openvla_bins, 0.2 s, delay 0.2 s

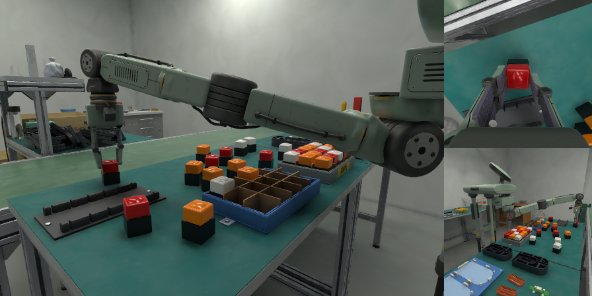R -306 30 685, -1 98 21, 84 -11 52, 38. Base. Camera 241, 0 -98 -21

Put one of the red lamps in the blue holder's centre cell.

128 109 124 128 128 128 0 128 128 128
